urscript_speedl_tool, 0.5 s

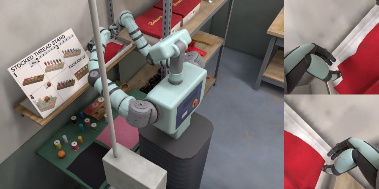R -208 1057 1586, -6 100 5, -79 -8 61, 26, tips 12 20 105, 18 59 105, 4 59 105. L -315 1057 1435, -6 100 5, 78 7 -62, 26, tips 13 -20 104, 18 -58 105, 3 -58 105. Base. Camera 1544, -2 71 71, 100 2 0

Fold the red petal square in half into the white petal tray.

speedl(in_tool([0.000, 0.004, 0.012, 0.01, 0.00, 0.00]), a=5) # right
rq_move(170) # right
set_thumb([0.000, 0.000, 0.000]) # right
set_index([0.000, 0.000, 0.000]) # right
set_middle([0.000, 0.000, 0.000]) # right
speedl(in_tool([-0.001, -0.003, 0.012, -0.01, 0.00, 0.00]), a=5) # left
rq_move(170) # left
set_thumb([0.000, 0.000, 0.000]) # left
set_index([0.000, 0.000, 0.000]) # left
set_middle([0.000, 0.000, 0.000]) # left
set_base([0.000, 0.000, 0.000])
